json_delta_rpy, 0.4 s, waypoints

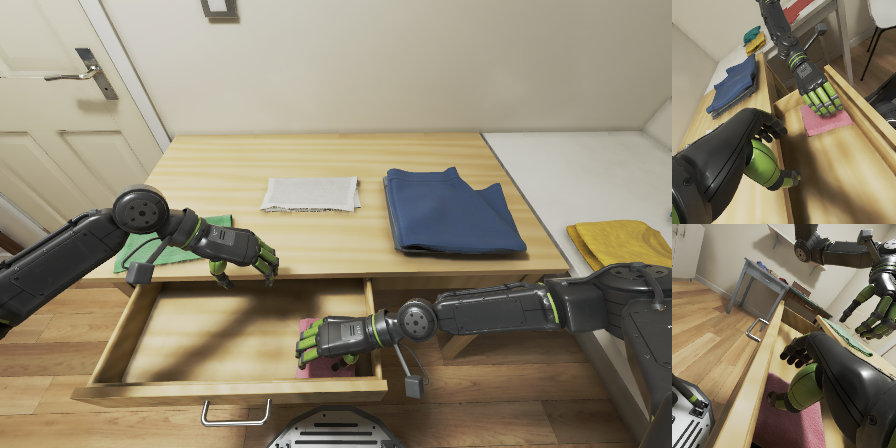R 254 32 743, -13 41 -90, 2 91 41, 54, tips 15 12 124, 21 82 126, 4 81 126, -12 82 122, -28 84 109. L 369 170 866, -7 -5 -100, -13 99 -4, 60, tips 15 -9 124, 21 -84 125, 4 -85 125, -13 -85 122, -28 -87 109. Base. Head 0 49. Camera 100 1 1346, 66 0 -75, 0 -100 0

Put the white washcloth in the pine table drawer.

{"right": {"position": {"x": 46.0, "y": 17.7, "z": 111.6}, "rotation": {"roll": -21.1, "pitch": -9.5, "yaw": -9.5}, "grip": 0.56, "thumb": {"thumb_x": 0.1, "thumb_y": -0.2, "thumb_z": 0.1}, "index": {"index_x": 0.0, "index_y": -0.1, "index_z": 0.0}, "middle": {"middle_x": 0.0, "middle_y": -0.1, "middle_z": 0.0}, "ring": {"ring_x": -0.5, "ring_y": -0.4, "ring_z": 0.2}, "little": {"little_x": -0.1, "little_y": -0.7, "little_z": -0.1}}, "left": {"position": {"x": 7.9, "y": -3.8, "z": 0.8}, "rotation": {"roll": -0.1, "pitch": 0.0, "yaw": 1.0}, "thumb": {"thumb_x": 0.1, "thumb_y": 0.1, "thumb_z": 0.0}, "index": {"index_x": 0.0, "index_y": -0.2, "index_z": 0.0}, "middle": {"middle_x": 0.0, "middle_y": -0.2, "middle_z": 0.0}, "ring": {"ring_x": 0.0, "ring_y": -0.2, "ring_z": 0.0}, "little": {"little_x": 0.1, "little_y": -0.1, "little_z": 0.0}}, "base": {"forward": 0.1, "left": 0.0, "turn_left": 0.0}, "head": {"pan": -0.1, "tilt": 0.0}}
